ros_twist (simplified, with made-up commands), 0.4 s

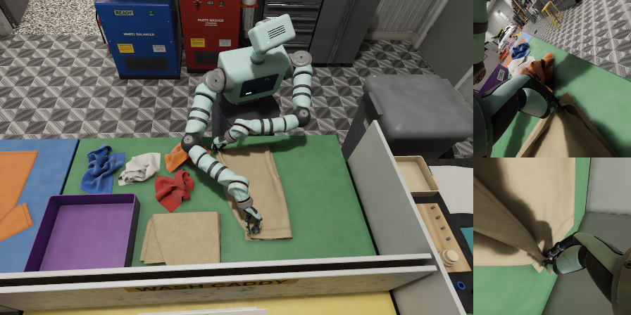R 733 -287 828, 49 -44 -75, 52 84 -15, 0, tips 16 36 104, 20 48 106, 3 44 104. L 300 -265 827, 0 0 -100, 34 94 0, 0, tips 10 -41 101, 15 -48 104, 3 -50 105. Base. Camera 1097 -547 1953, -52 25 -81, 37 93 5

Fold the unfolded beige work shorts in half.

right_twist: {linear: {x: -0.003, y: -0.010, z: 0.001}, angular: {x: 0.00, y: 0.00, z: 0.00}}
right_gripper: {position: 0.042}
right_thumb: {thumb_x: -0.002, thumb_y: -0.063, thumb_z: 0.006}
right_index: {index_x: 0.000, index_y: 0.054, index_z: 0.003}
right_middle: {middle_x: 0.000, middle_y: 0.042, middle_z: 0.002}
left_twist: {linear: {x: -0.002, y: -0.009, z: 0.001}, angular: {x: 0.00, y: 0.00, z: 0.00}}
left_gripper: {position: 0.044}
left_thumb: {thumb_x: -0.004, thumb_y: 0.092, thumb_z: 0.019}
left_index: {index_x: 0.004, index_y: -0.066, index_z: 0.011}
left_middle: {middle_x: -0.001, middle_y: -0.046, middle_z: 0.006}
cmd_vel: {linear: {x: 0.000, y: 0.000}, angular: {z: 0.000}}
